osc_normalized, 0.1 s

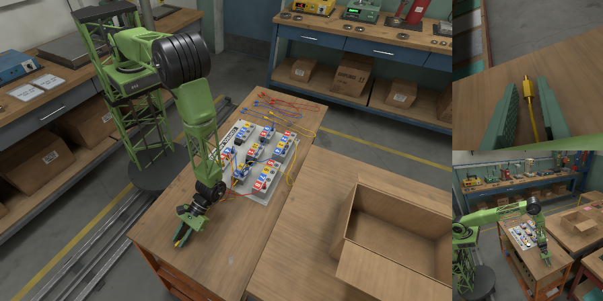R 860 -316 10, 16 -83 -53, -98 -18 0, 26. Base. Camera 1244 -409 883, -51 45 -73, 66 75 0

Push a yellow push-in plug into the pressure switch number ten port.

[0.000, -0.001, -0.003, 0.000, 0.000, 0.000, 0.99, 0.000, 0.000, 0.000]
